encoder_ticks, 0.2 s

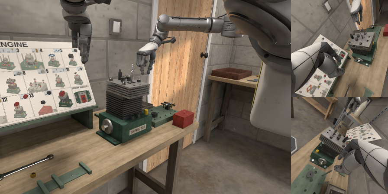R joints 80 59 -72 87 124 -62 -52, 684 -190 264, 0 4 -100, 4 100 4, 12, tips 15 30 134, 16 70 136, 7 47 81, -11 44 71. L joints 115 78 -114 129 77 -35 46, 595 194 352, 0 0 -100, -81 58 0, 14, tips 15 -31 134, 16 -74 136, 7 -47 80, -11 -43 71. Torso joints 691. Base. Camera 42 512 422, 64 -71 -29, -73 -68 6
2956,2724,1231,3036,3462,1346,1459,12,15,30,134,16,70,136,7,47,81,-11,44,71,3354,2935,755,3515,2925,1647,2576,14,15,-31,134,16,-74,136,7,-47,80,-11,-43,71,691,0,0,2048

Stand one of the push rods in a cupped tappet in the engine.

2934,2653,1250,2905,3495,1255,1299,12,15,30,135,16,70,136,7,47,81,-11,43,71,3354,2935,755,3515,2925,1646,2576,14,15,-31,134,17,-74,136,7,-47,80,-11,-43,71,691,0,0,2048
